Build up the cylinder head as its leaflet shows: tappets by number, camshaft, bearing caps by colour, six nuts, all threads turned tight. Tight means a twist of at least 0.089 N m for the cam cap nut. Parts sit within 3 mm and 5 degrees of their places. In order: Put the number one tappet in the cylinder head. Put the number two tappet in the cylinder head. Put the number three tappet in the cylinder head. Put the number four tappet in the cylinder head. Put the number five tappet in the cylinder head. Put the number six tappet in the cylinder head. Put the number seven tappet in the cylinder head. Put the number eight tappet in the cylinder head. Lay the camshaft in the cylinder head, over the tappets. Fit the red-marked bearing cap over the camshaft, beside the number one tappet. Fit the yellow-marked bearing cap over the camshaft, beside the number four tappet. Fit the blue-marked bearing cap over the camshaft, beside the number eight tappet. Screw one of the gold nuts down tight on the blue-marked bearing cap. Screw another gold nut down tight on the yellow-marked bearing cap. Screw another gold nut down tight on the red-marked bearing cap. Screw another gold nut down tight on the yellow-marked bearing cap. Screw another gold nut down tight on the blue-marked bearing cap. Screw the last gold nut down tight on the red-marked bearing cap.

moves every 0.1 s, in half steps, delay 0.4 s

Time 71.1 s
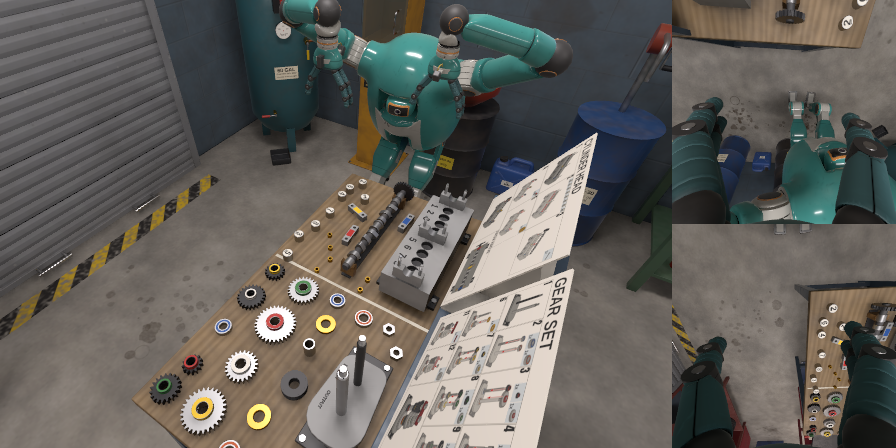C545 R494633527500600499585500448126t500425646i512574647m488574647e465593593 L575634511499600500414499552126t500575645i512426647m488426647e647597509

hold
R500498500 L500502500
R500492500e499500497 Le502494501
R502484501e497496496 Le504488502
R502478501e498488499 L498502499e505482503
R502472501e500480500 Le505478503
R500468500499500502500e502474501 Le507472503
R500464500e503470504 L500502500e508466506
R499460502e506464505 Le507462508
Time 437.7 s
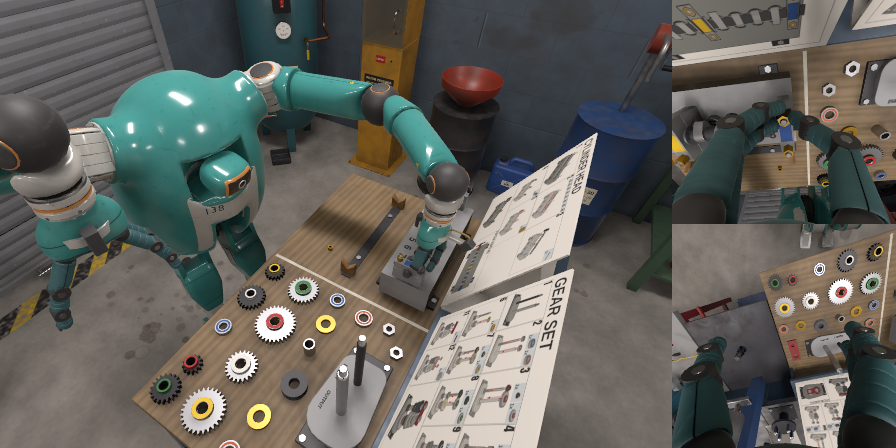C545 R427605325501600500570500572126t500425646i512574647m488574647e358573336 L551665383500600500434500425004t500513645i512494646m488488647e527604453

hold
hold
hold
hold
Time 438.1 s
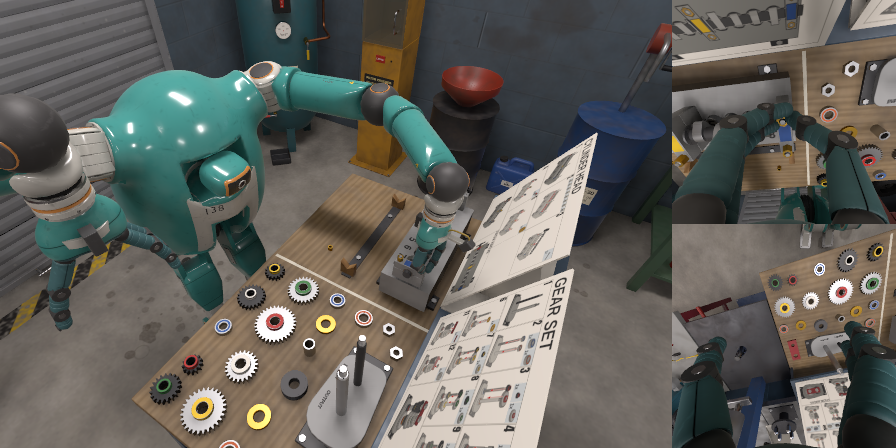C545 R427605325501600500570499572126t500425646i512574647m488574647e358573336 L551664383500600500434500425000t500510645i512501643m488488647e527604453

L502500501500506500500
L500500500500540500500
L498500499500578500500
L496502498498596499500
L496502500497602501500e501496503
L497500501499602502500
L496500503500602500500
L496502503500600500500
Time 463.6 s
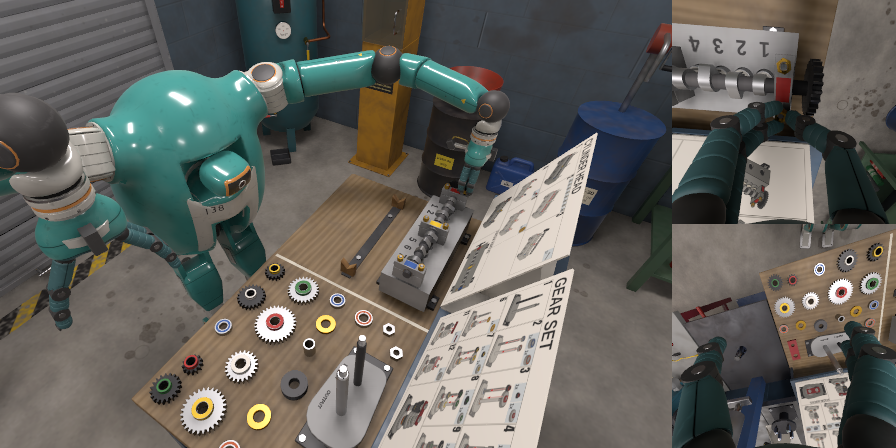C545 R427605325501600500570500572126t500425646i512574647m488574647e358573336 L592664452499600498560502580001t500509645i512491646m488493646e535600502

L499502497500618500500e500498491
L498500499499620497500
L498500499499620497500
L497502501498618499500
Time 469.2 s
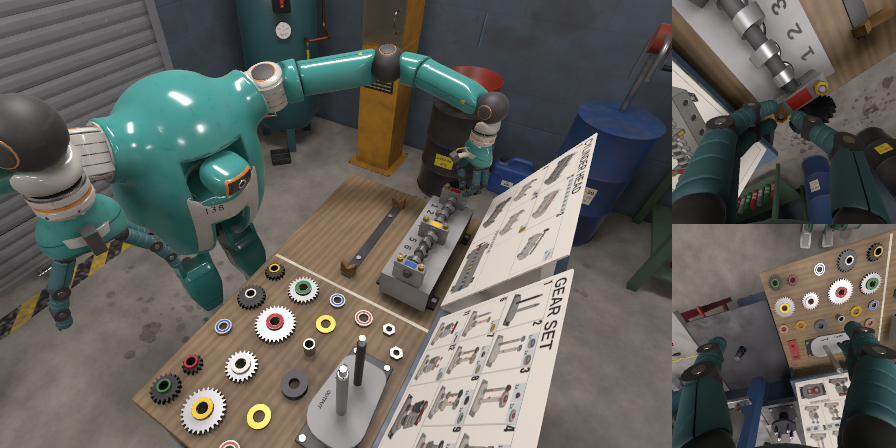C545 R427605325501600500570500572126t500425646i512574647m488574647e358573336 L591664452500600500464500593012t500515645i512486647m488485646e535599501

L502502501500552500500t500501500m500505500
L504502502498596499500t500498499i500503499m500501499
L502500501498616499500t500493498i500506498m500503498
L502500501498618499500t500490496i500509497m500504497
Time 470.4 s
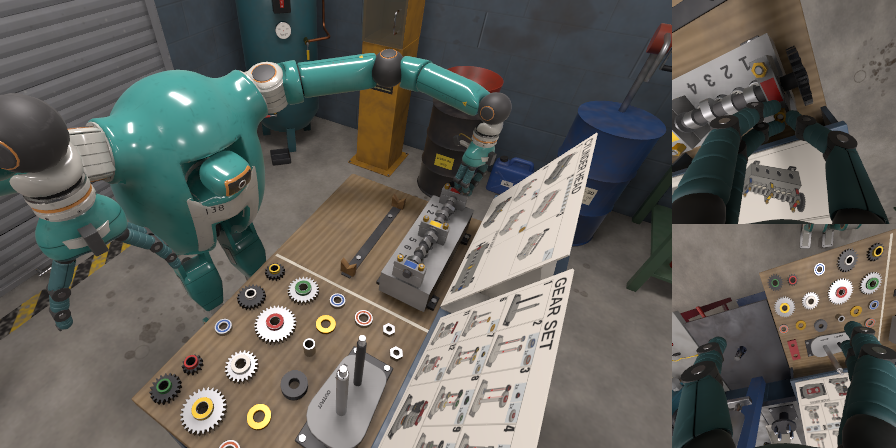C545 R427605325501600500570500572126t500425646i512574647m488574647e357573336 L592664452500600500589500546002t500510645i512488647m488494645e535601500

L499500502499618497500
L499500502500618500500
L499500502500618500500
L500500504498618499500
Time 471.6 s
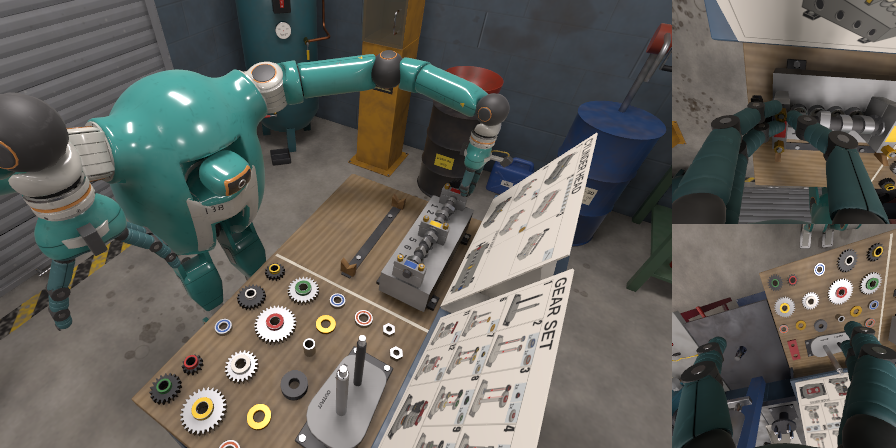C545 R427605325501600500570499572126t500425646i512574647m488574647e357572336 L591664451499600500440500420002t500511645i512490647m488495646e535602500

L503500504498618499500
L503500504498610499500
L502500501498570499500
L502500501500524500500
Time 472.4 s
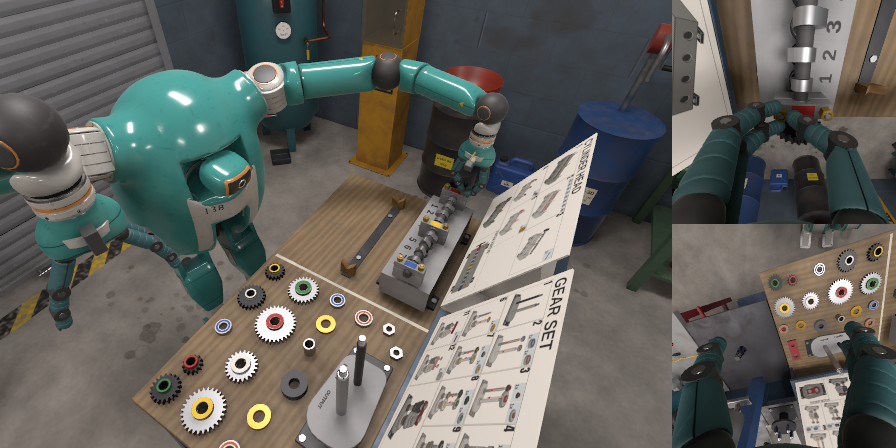C545 R427605325501600500570500572126t500425646i512574647m488574647e357572336 L591664452500600500418500557002t500511645i512490647m488494646e535604502

L501500498500410500500t500501500i500499500m500500501e501492498
L501498498502390501500t500502500i500498500m500499500
L499498497502386501500t500503500i500496501m500497500
L500498496502386501500t500504499i500495500m500496499
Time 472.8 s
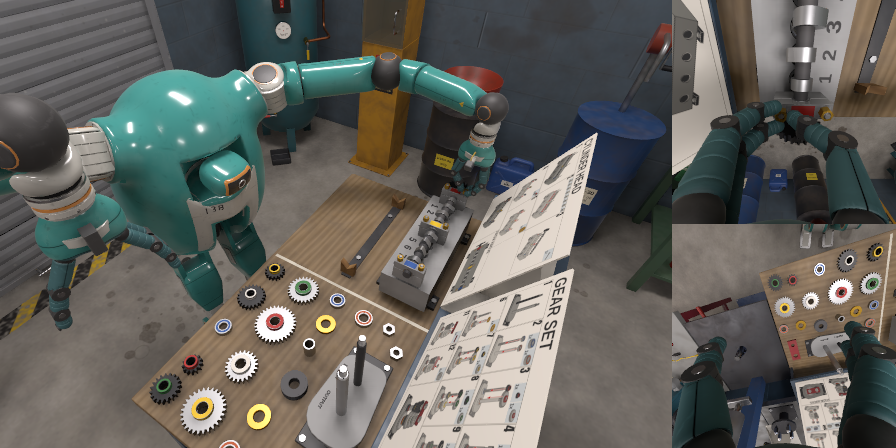C545 R427605325501600500570500572126t500425646i512574647m488574647e357572336 L591664452500600500414500552003t500511645i512489647m488493646e535604502

L502496496502386501500t500505500i500495500m500492500
L501496498500386500500t500504500i500497500
L501500498500388500500t500501500i500499500
L503502499502386501500t500499500
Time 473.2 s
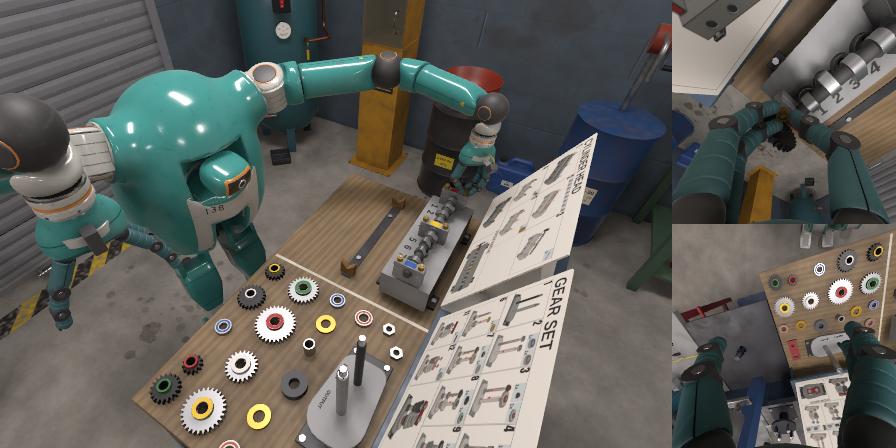C545 R427605325501600500570500572126t500425646i512574647m488574647e358573336 L591664452500600500404500473008t500514646i512487647m488491646e535603501

L503500499502386501500
L503498499502386501500e500490496
L502500501502386501500
L504500502502386501500
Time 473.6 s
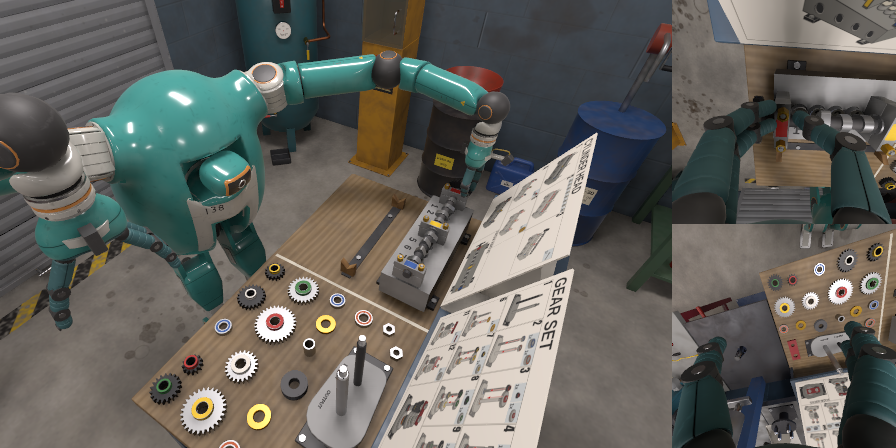C545 R427605325501600500570500572126t500425646i512574647m488574647e358573336 L591663451500600500458500409017t500518645i512484647m488484646e535603501

L504500502502386501500
L502500501502386501500
L501500503503388499500
L501500503503388499500
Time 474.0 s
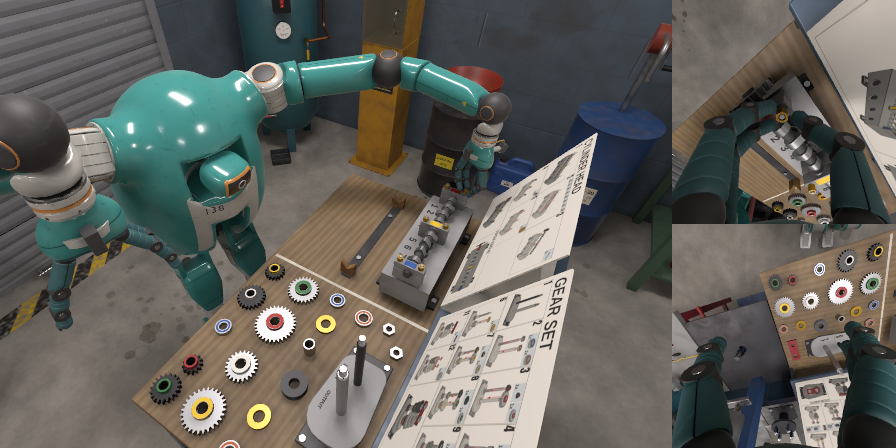C545 R427605325501600500570500572126t500425646i512574647m488574647e358573336 L592664451499600500541500409016t500517645i512484647m488484646e535602500

L501500503500386500500
L499500502500386500500
L498500504502386501500
L499500502502386501500
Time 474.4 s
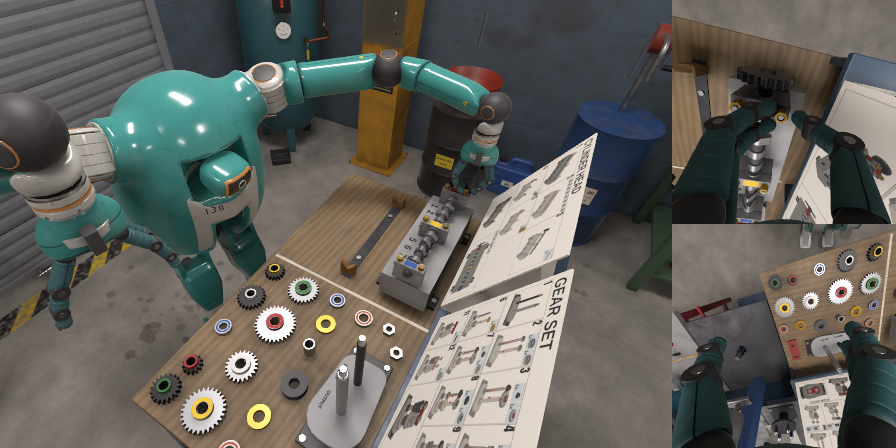C545 R427605325501600500570500572126t500425646i512574647m488574647e358573336 L592663452500600501596500472016t500517645i512484647m488484646e535601499

L499500502502386501500e496488500
L497502501500386500500
L497502501500386500500
L496506503501386503500
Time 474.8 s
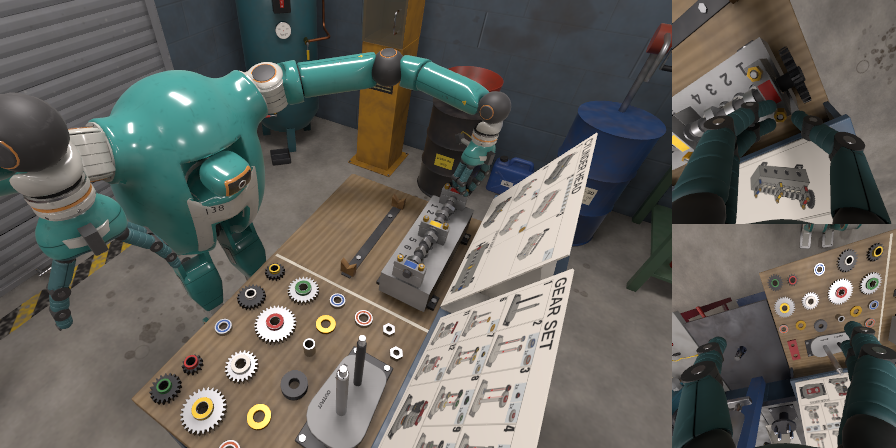C545 R427605325501600500570500572126t500425646i512574647m488574647e358573336 L592663452500600500584500555016t500517645i512484647m488484646e535601500

L497502501502392501500
L498500499500434500500
L498500499500478500500
hold
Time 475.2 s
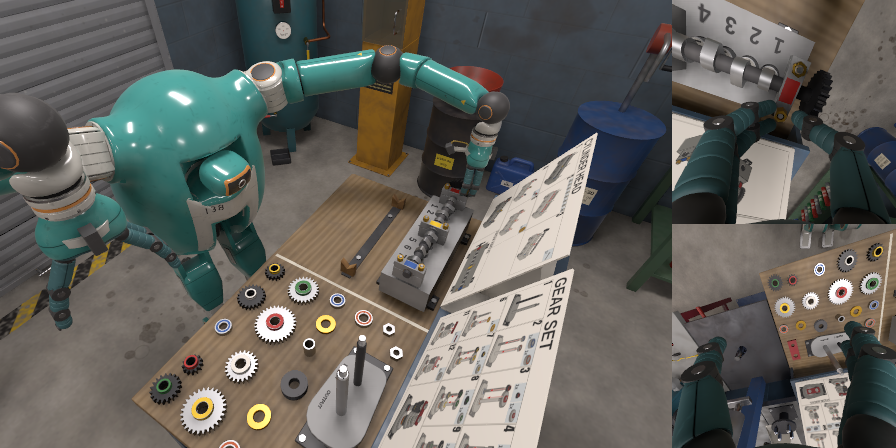C545 R427605325501600500570500572126t500425646i512574647m488574647e357572336 L592664453500600500513500599016t500517645i512484647m488484646e535599501

hold
L500500500500484500500t500496500i500505500m500504500
L498500499500468500500t500495500i500506500m500505500
L498500499500466500500t500495500i500506500m500505500
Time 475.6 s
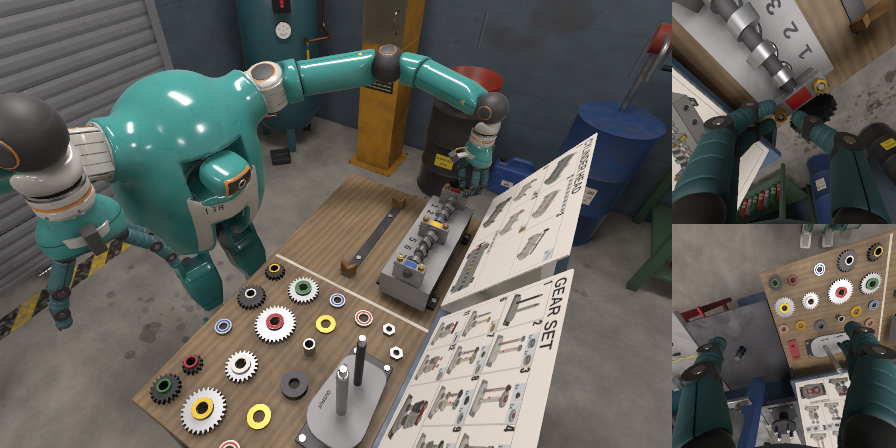C545 R427605325501600500570500572126t500425646i512574647m488574647e358572336 L591664452500600500473500596016t500517645i512484647m488484646e535599501

L500500500500472500500t500495500i500506500m500505500
Lt500495500i500506500m500505500
L500500500500508500500t500500499i500506499m500505500
L502502501500554500500t500498499i500503498m500501499
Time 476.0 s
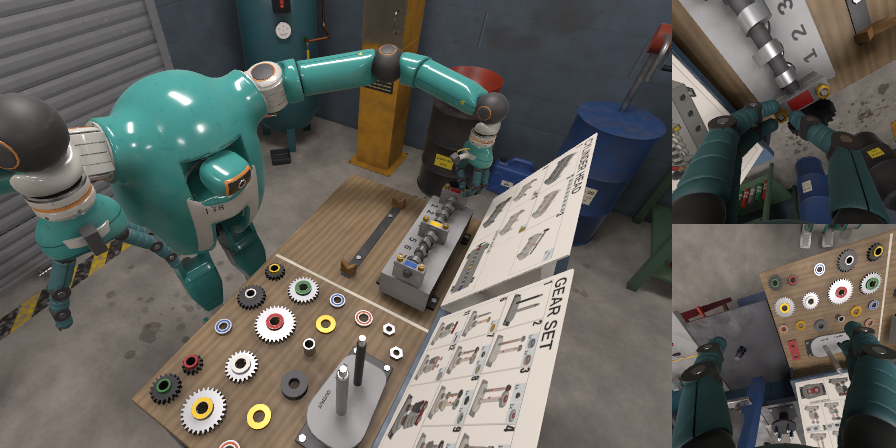C545 R427605325501600500570500572126t500425646i512574647m488574647e358573336 L591664452500600500459500591009t500513645i512488647m488487647e535599501

L503502504500596500500t500494497i500504497m500503498
L503500504498614499500t500490496i500506497m500504497
L502500501498618499500i500508497m500505498
L503500499498618499500m500506498
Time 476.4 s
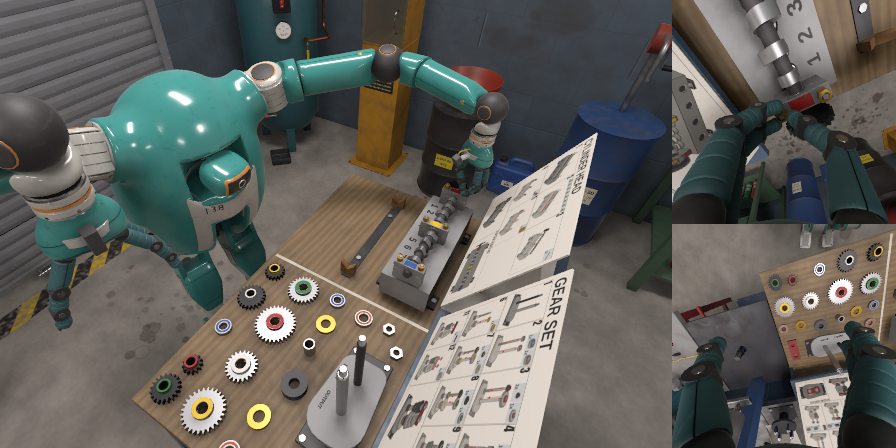C545 R427605325501600500570500572126t500425646i512574647m488574647e357572336 L591664452500600500458500591004t500512646i512491648m488491647e535599501

L503500499500620500500
L501500498501618498500
L501500498498618499500e502500496
L501500498498618499500
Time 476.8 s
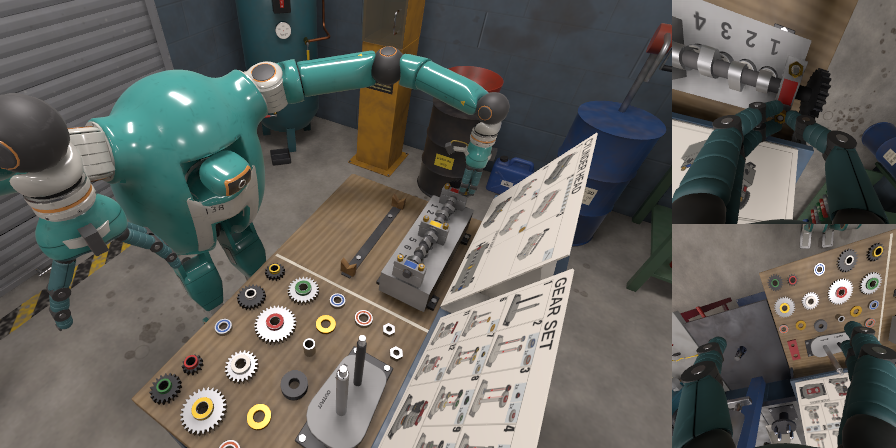C545 R427605325501600500570500572126t500425646i512574647m488574647e358573336 L592664452500600500541500591001t500509645i512491647m488491646e535600501

L499500497498620499500
L499500497500618500500
L498500499500618500500
L498500499498620499500
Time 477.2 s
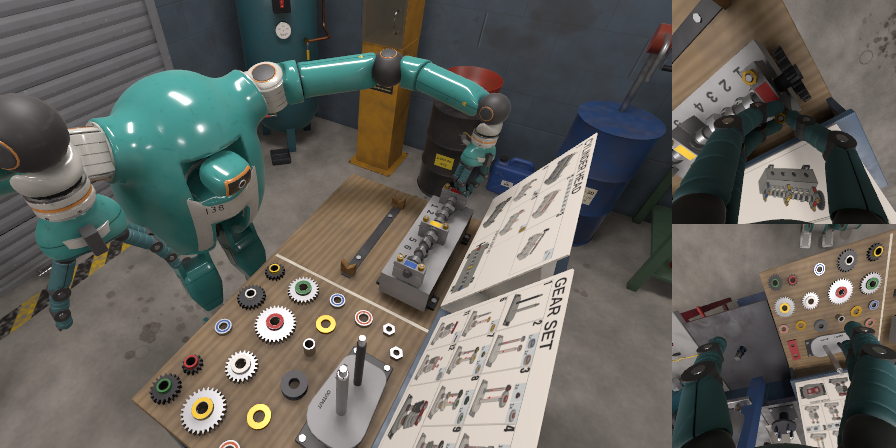C545 R427605325501600500570500572126t500425646i512574647m488574647e358573336 L592664452500600500597500525001t500509645i512492647m488491646e535601500

L498500499498620499500
L497500501498618499500
L497500501498618499500e498496504
L497500501498618499500
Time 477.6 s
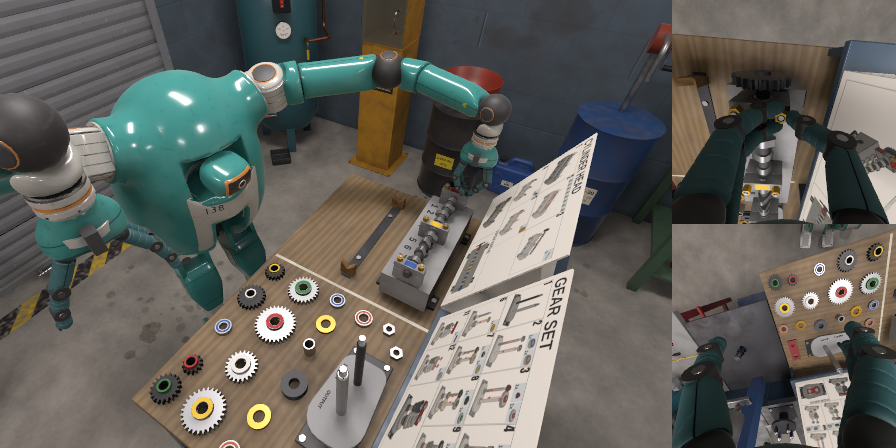C545 R427605325501600500570500572126t500425646i512574647m488574647e358573336 L592664451500600500580501440001t500510645i512492647m488492646e536602499

L497500501498618499500
L498500504498618499500
L498500504498620499500
L498500504499618497500
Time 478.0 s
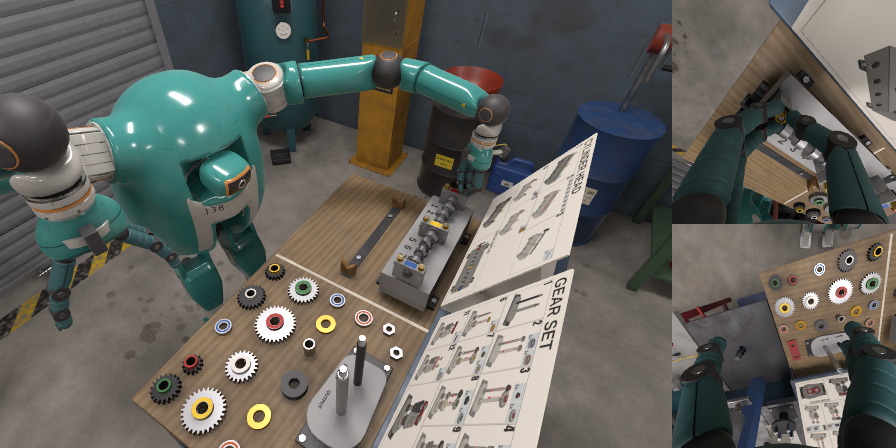C545 R427605325501600500570499572126t500425646i512574647m488574647e357573336 L591664451500600500503500400001t500510645i512492647m488492646e535602500

L500500504501618498500
L500500504500618500500
L500500504500620500500
L502500505498620499500
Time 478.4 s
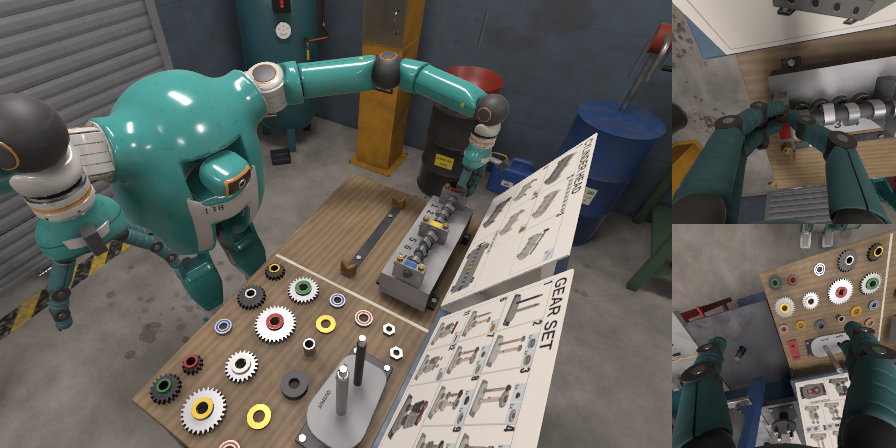C545 R427605325501600500570499572126t500425646i512574647m488574647e357572336 L591664451500600500424500435001t500510645i512492647m488492646e535603501

L502500505498610499500e501496503
L501500503500568500500
L501500503500524500500
hold
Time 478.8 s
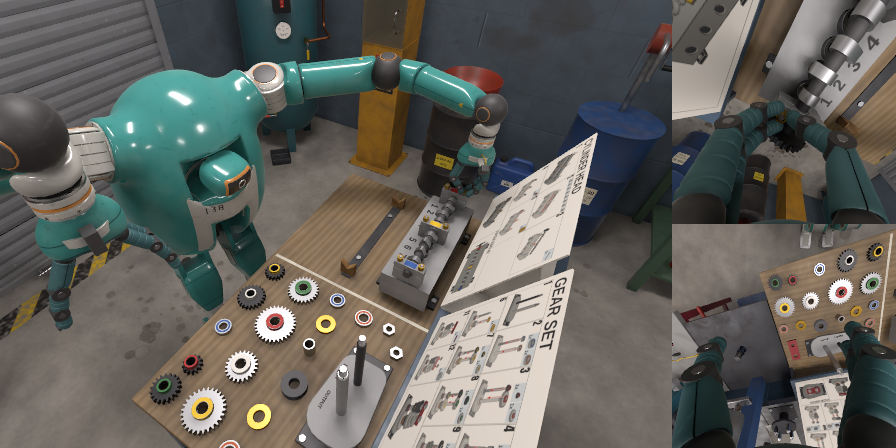C545 R427605325501600500570499572126t500425646i512574647m488574647e357572336 L591664452500600500402500520001t500510645i512492647m488492646e535604502

hold
L500500500502450501500t500494497i500504498m500504498
L501500498502402501500t500498499i500502499m500501499
L501498498502386501500t500501500i500499500m500499500
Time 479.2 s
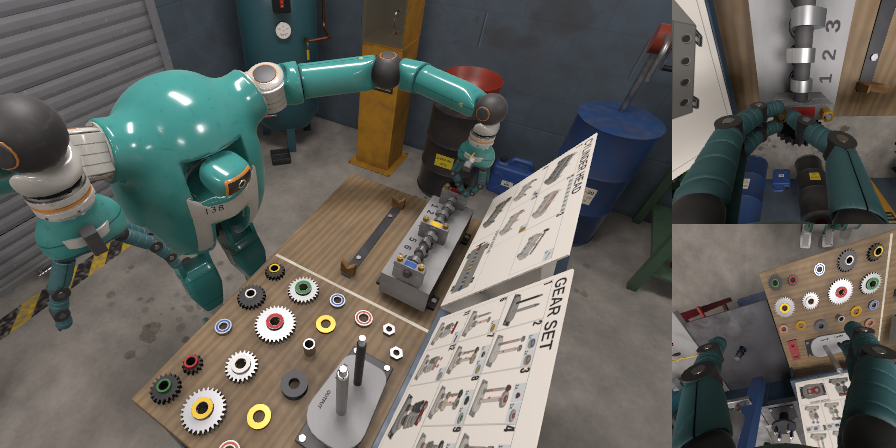C545 R427605325501600500570499572126t500425646i512574647m488574647e358573336 L591664452500600500419500558001t500510645i512492647m488492646e535604502

L501496498500384500500t500502500i500498500m500498500
L501496498500384500500t500503500i500496500m500497500
L501496498502384501500t500504500i500495500m500496500
L501498498502386501500t500505500i500493500m500495500
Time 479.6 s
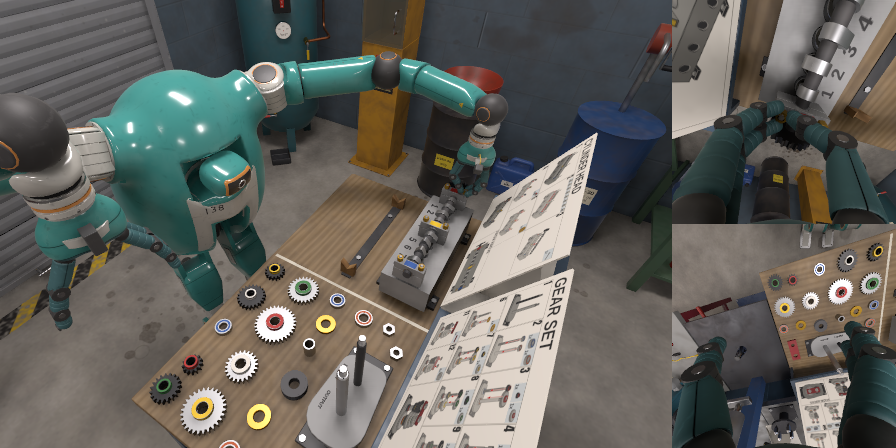C545 R427605325501600500570499572126t500425646i512574647m488574647e357573336 L591664452500600500401500516002t500511645i512492647m488491646e535604502

L502500496500388500500i500493500
L504500497500386500500t500501500i500497500e499492497
L503500499502386501500
L502500501502386501500i500501500m500499500
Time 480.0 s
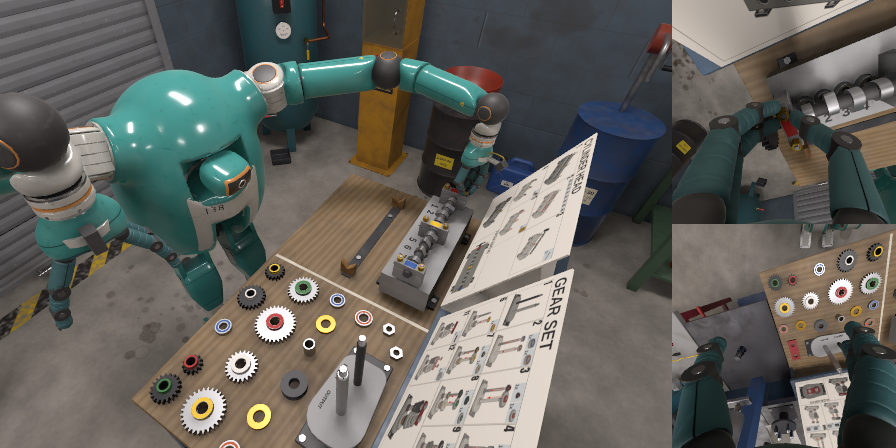C545 R427605325501600500570500572126t500425646i512574647m488574647e358573336 L591664451500600501424500435010t500515646i512487647m488488646e535603501

L503500499500386500500
L502500501500386500500
L502500501502386501500
L501500503502386501500
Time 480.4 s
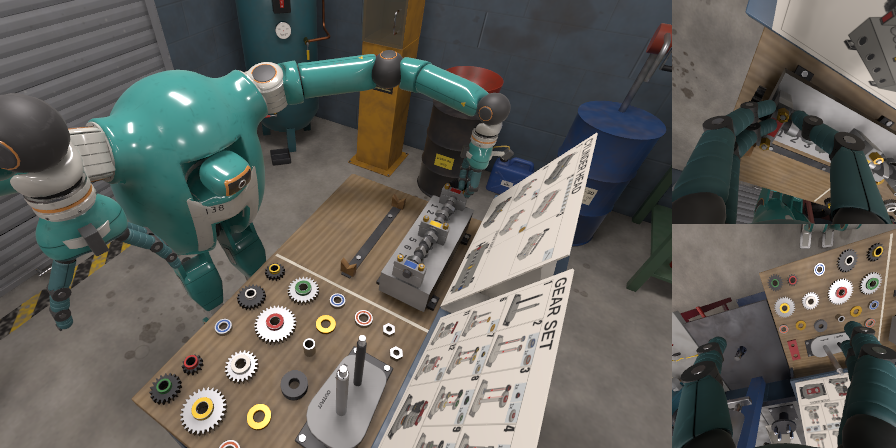C545 R427605325501600500570500572126t500425646i512574647m488574647e358573336 L591664451500600500499500400016t500517646i512483647m488485646e535602500

L501500503502386501500
L501500503500386500500
L501500503500386500500e500490500
L501500503502386501500
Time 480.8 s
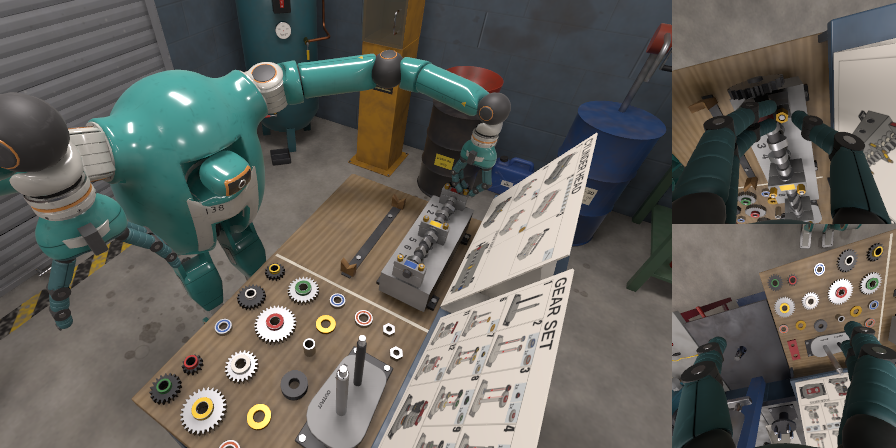C545 R427605325501600500570500572126t500425646i512574647m488574647e358573336 L592664451500600500576500435016t500517646i512484647m488484646e535602500

L499498502502386501500
L497500501502386501500
L499500502500386500500
L499502502500388500500
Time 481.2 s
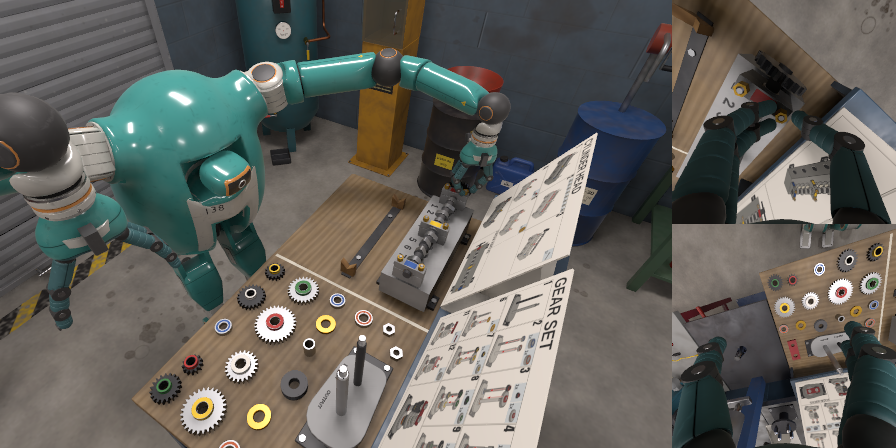C545 R427605325501600500570500572126t500425646i512574647m488574647e358573336 L592664452500600500599500515016t500517646i512484647m488484646e535601500

L496504503502388501500
L497504501502386501500
L498502499500392500500
L498500499500434500500
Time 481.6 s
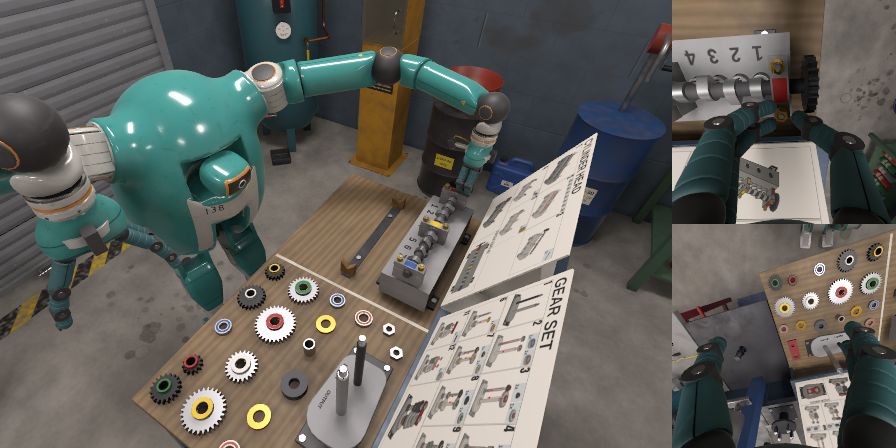C545 R427605325501600500570500572126t500425646i512574647m488574647e358573336 L592664452500600500553500585016t500517646i512484647m488484646e535600501

L499500502500478500500
L500500500
hold
L500500500499498502500t500496500i500504500m500503500
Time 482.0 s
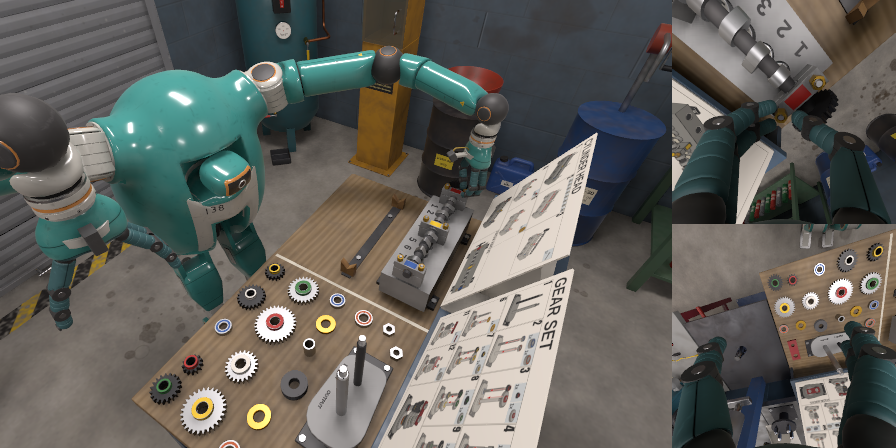C545 R427605325501600500570500572126t500425646i512574647m488574647e358573336 L591664452500600500477500597016t500517646i512484647m488484646e535600501

L500500500499484502500t500495500i500505500m500504500
L498500499500468500500t500495500i500505500m500504500
L498500499500466500500t500495500i500505500m500504500
L499500502500474500500t500495500i500506500m500504500
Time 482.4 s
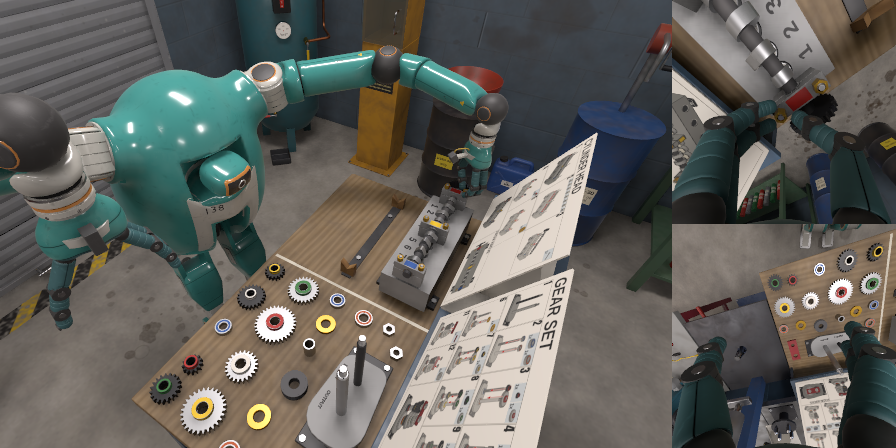C545 R427605325501600500570500572126t500425646i512574647m488574647e358573336 L591664452500600500473500596016t500517646i512484647m488484646e535600501

L500500500t500499500i500501500m500501500
L500500500500508500500t500497498i500503498m500502499
L502500501500552500500t500493496i500506497m500504498e499496497
L502500501500596500500t500491496i500507497m500505498
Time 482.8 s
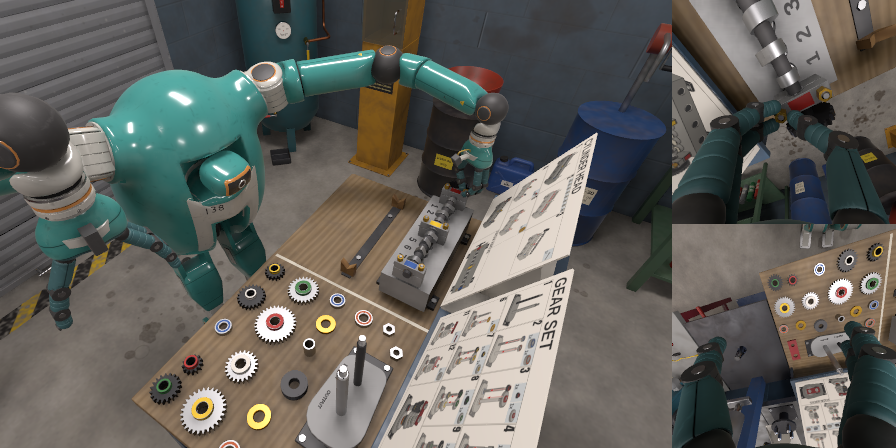C545 R427605325501600500570500572126t500425646i512574647m488574647e358573336 L591664452500600500454500589006t500511646i512489647m488488647e535599501

L503500499498614499500i500507497
L503500499498618499500i500508497
L503500499498620499500m500504498
L501500498498618499500
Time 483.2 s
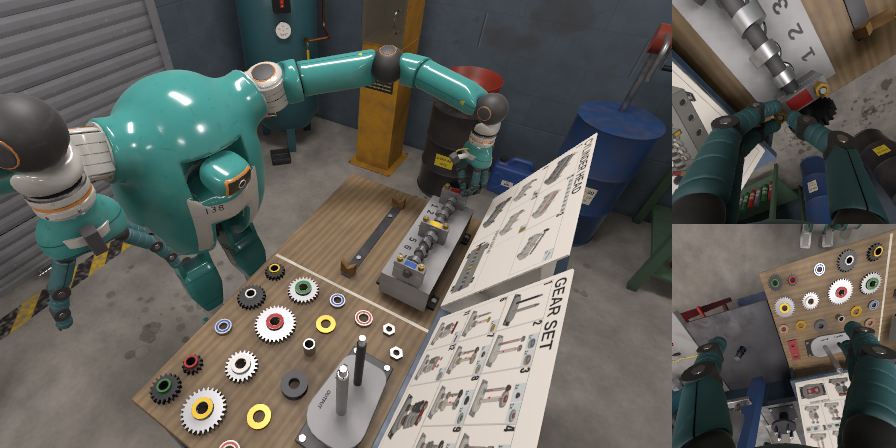C545 R427605325501600500570500572126t500425646i512574647m488574647e358573336 L591664452500600500476500597003t500510645i512490647m488490646e535599501

L501500498498618499500
L501500498499618497500
L501500498501618498500
L499500497500618500500
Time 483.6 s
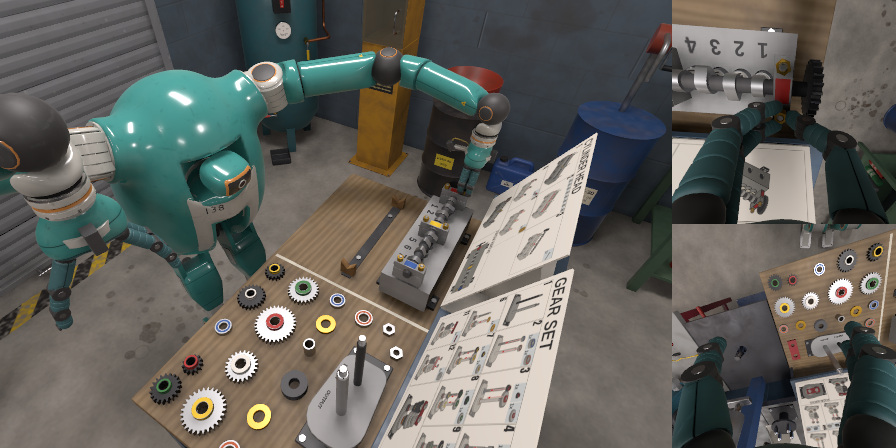C545 R427605325501600500570500572126t500425646i512574647m488574647e358573336 L592665452500600500560501580002t500510645i512490647m488491646e535600501

L498500499498618499500e501496498
L498500499498618499500
L498500499498620499500
L497500501498618499500
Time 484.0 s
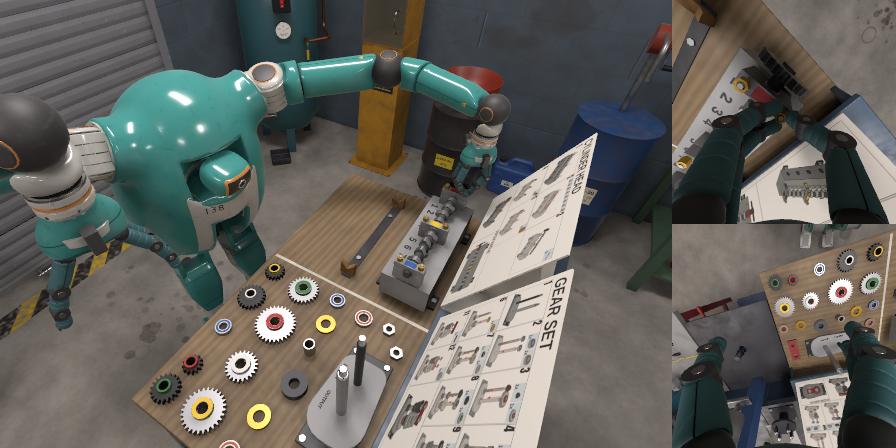C545 R427605325501600500570500572126t500425646i512574647m488574647e357573336 L592665452500600500600500503002t500510645i512491646m488491646e535602500

L497500501498620499500
L497500501499620497500
L499500502499618497500
L498500504498618499500
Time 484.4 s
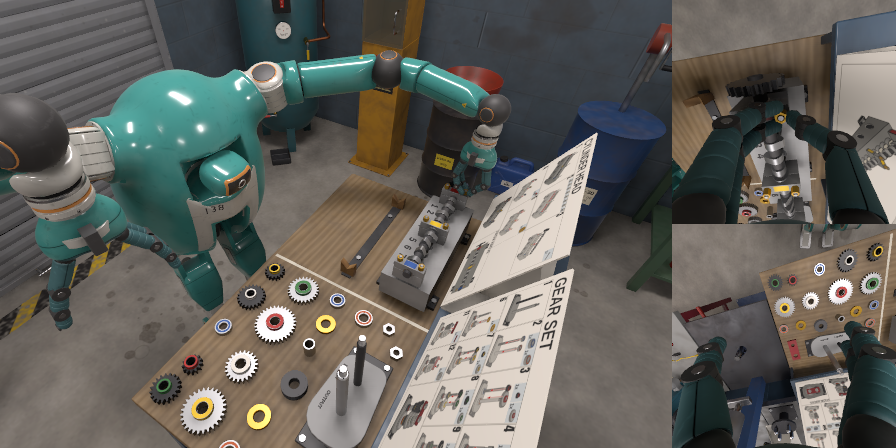C545 R427605325501600500570500572126t500425646i512574647m488574647e357572336 L592665451499600500565500424002t500510645i512491646m488491645e535602499

L498500504500618500500
L498500504500618500500
L498498504498618499500t500491496i500506498m500502500
L500498504498618499500e499496506
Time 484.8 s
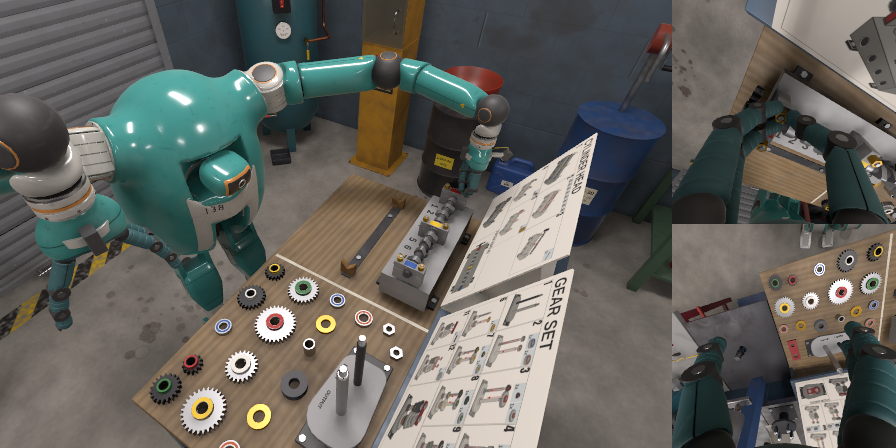C545 R427605325501600500570499572126t500425646i512574647m488574647e357572336 L591665451500600500480500402002t500510645i512491646m488491645e535603500

L500500504498618499500
L500500504498618499500
L502500505500618500500
L503500504500612500500
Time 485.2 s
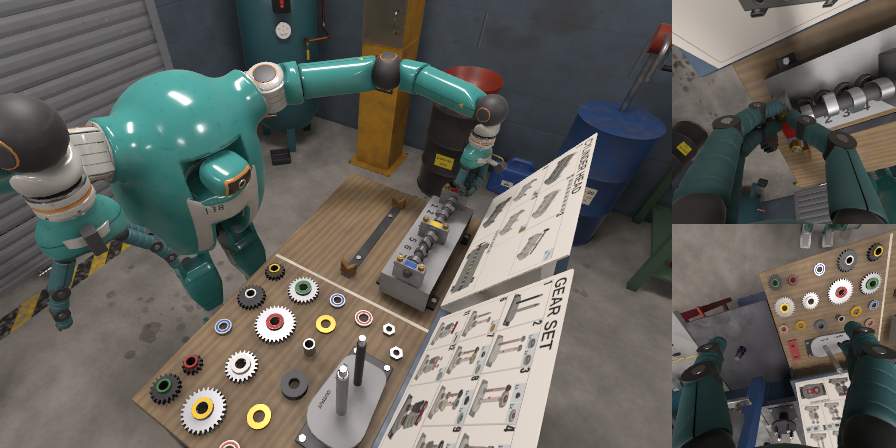C545 R427605325501600500570500572126t500425646i512574647m488574647e357572336 L591665451500600500411500454002t500510645i512491646m488491646e535604501

L501500503500570500500
L502500501500524500500
L502500501500504500500
hold
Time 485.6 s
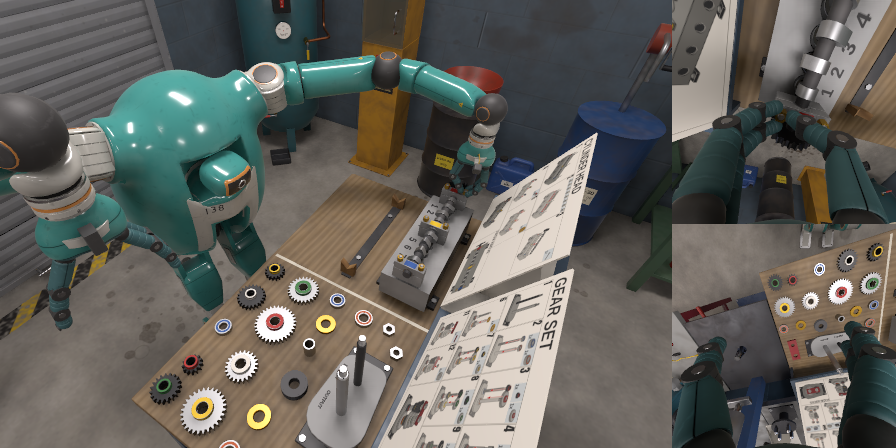C545 R427605325501600500570499572126t500425646i512574647m488574647e358573336 L591665452500600500408500540002t500510645i512491647m488491646e535604502

hold
L500500500500452500500t500493497i500506498
L501500498502404501500t500498499i500502499m500501500
L501498498502386501500t500501500i500499500m500499500
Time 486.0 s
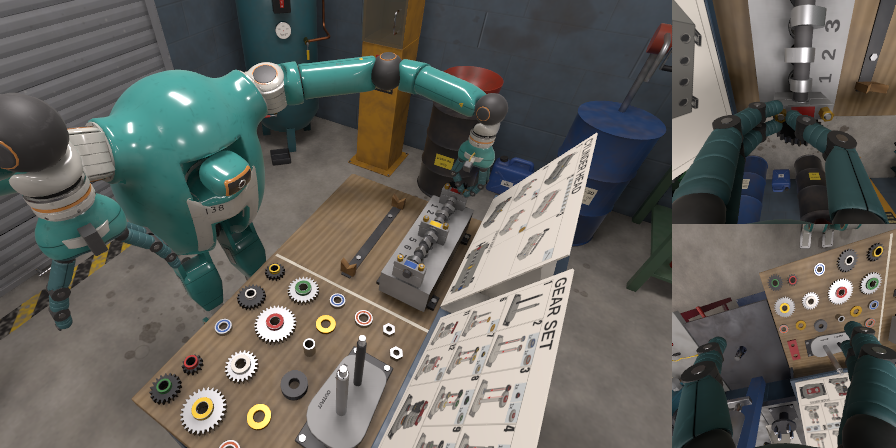C545 R427605325501600500570499572126t500425646i512574647m488574647e358573336 L591665452500600500419500558002t500510645i512491647m488491646e535604502

L501496498502384501500t500502500i500497500m500498500e499490497
L501496498500384500500t500503500i500496500m500496500
L501496498500386500500t500504500i500495500m500495500
L501498498502386501500t500505500i500494500
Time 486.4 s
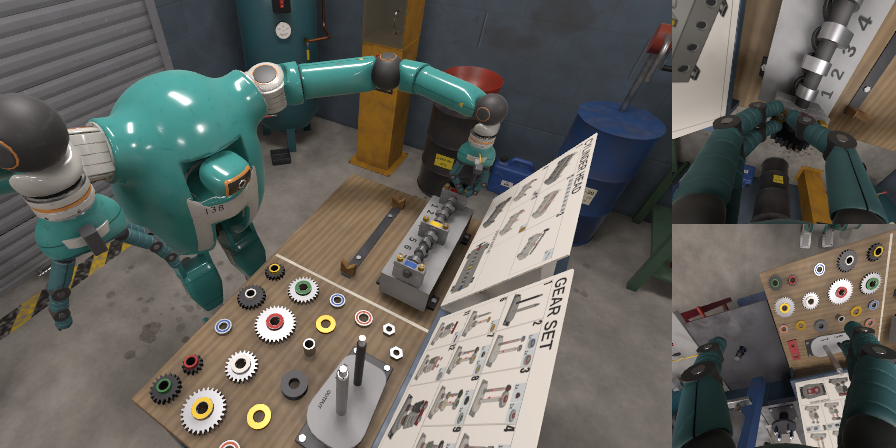C545 R427605325501600500570499572126t500425646i512574647m488574647e358573336 L591665452500600500401500517003t500511645i512491647m488491646e535604502

L502500496502386501500i500496500
L504500497502386501500t500502500i500498500m500498501
L503500499502386501500
L503500499500386500500m500499500
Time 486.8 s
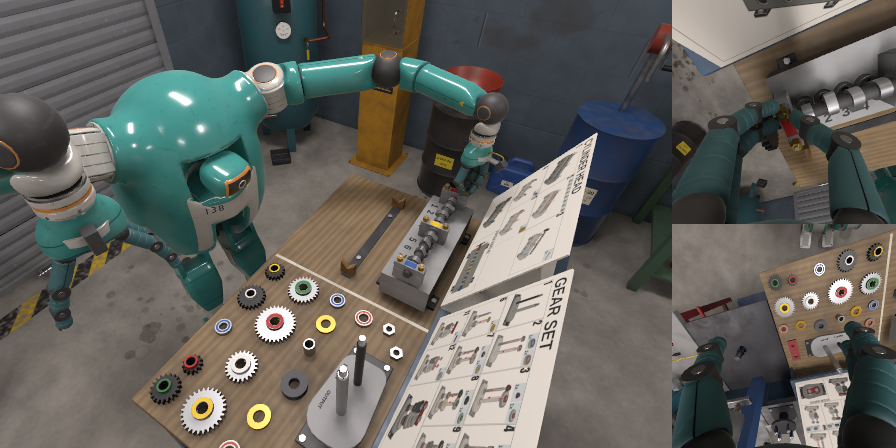C545 R427605325501600500570500572126t500425646i512574647m488574647e358573336 L591664451500600500424500435011t500515646i512486647m488487646e535603502

L502500501500386500500
L502500501502386501500e497490496
L502500501502388501500
L502498501502386501500
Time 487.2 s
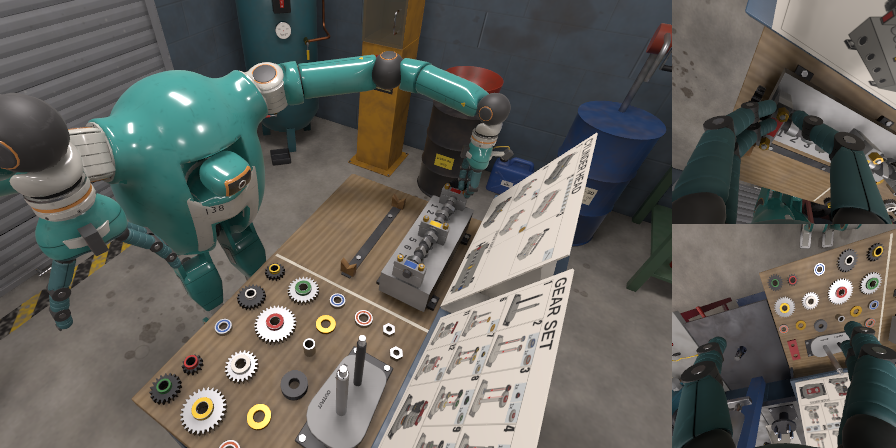C545 R427605325501600500570500572126t500425646i512574647m488574647e358573336 L591664451500600500500500400017t500518646i512484647m488484647e536603500

L501502503502386501500
L501500503500386500500
L501498503500386500500
L501500503502386501500
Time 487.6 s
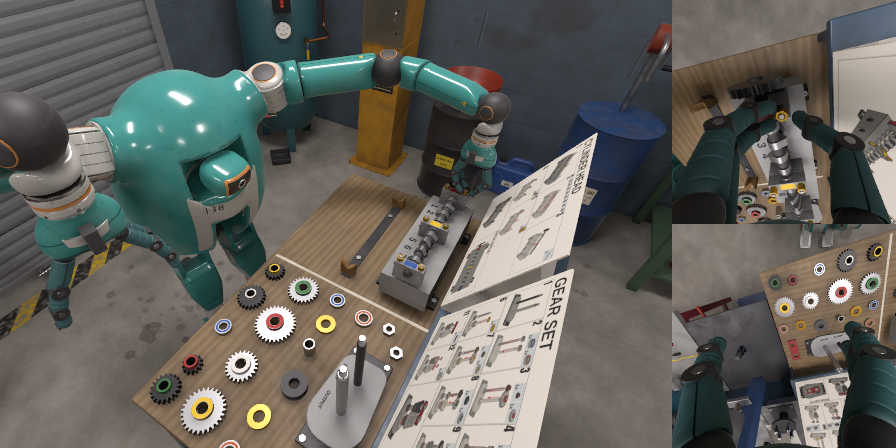C545 R427605325501600500570500572126t500425646i512574647m488574647e357572336 L592664451500600500575500434017t500518646i512484647m488484646e535601500

L499500502502386501500
L497500501502386501500
L498500504502386501500
L496502503500386500500
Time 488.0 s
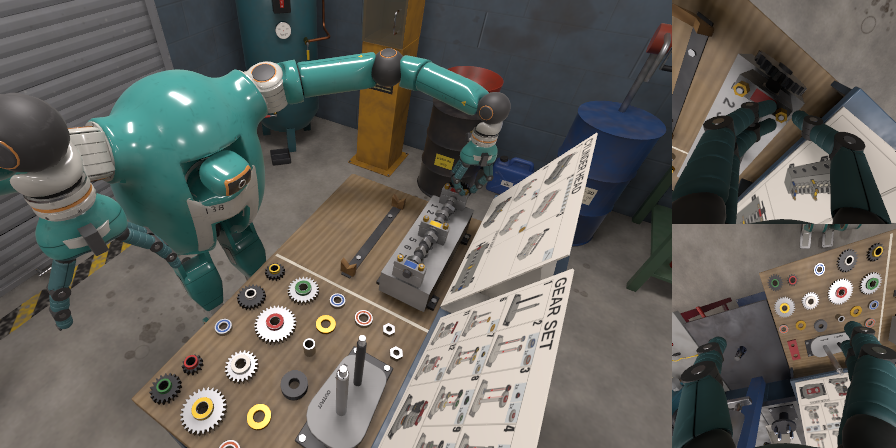C545 R427605325501600500570500572126t500425646i512574647m488574647e358572336 L592664452500600500599500515017t500518646i512484647m488484646e535601500

L497502501500386500500e498490504
L497504501501386503500
L498502499502392501500
L498502499500434500500
